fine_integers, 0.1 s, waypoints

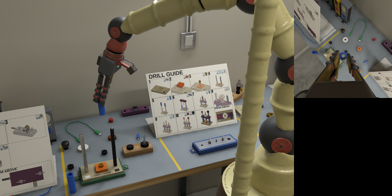R 471 446 289, 25 25 -93, 73 -69 1, 22. Base. Camera -503 656 765, 83 -33 -44, -39 -92 -3
47134,44572,28884,-27245,-11758,-5083,2192,0,0,0

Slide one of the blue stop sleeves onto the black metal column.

42149,43764,30986,-26900,-12288,-4910,1311,-4,-28,1
